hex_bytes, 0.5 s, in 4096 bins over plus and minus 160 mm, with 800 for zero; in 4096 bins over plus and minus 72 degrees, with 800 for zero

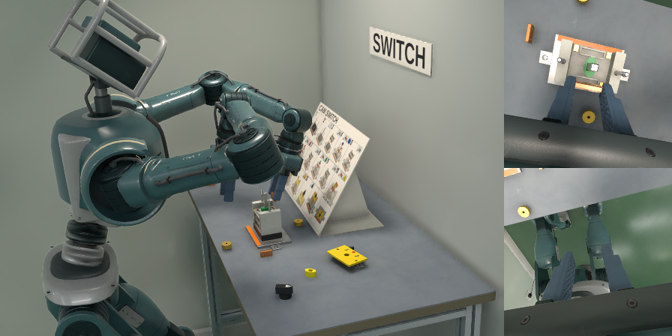R -98 563 1355, -16 99 -5, 25 -1 -97, 33. L 17 663 1573, -34 94 -8, -25 -1 97, 30. Base. Camera 1586, -2 35 94, 100 7 0

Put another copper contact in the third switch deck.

800800800800800800B257DF80286D8008027FCFD3800800800
